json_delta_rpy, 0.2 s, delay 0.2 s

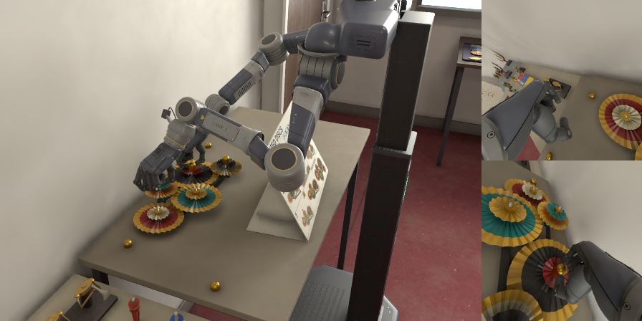R 541 116 848, 0 0 -100, 63 78 -1, 12, tips 17 28 106, 17 66 107, 7 44 65, -10 41 58, -21 40 53. L 444 481 1003, -1 0 -100, -54 -84 1, 19, tips 16 -23 107, 17 -71 108, 6 -43 74, -10 -40 66, -21 -39 59. Base. Camera -201 1402 1735, 34 -79 -50, -92 -40 0

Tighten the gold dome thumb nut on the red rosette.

{"right": {"position": {"x": 0.0, "y": -0.9, "z": 0.8}, "rotation": {"roll": -0.1, "pitch": 0.0, "yaw": -17.6}, "grip": 0.00, "thumb": {"thumb_x": -0.1, "thumb_y": 2.1, "thumb_z": -0.3}, "index": {"index_x": -0.6, "index_y": -1.2, "index_z": -1.0}, "little": {"little_x": -0.7, "little_y": 1.4, "little_z": -0.7}}}
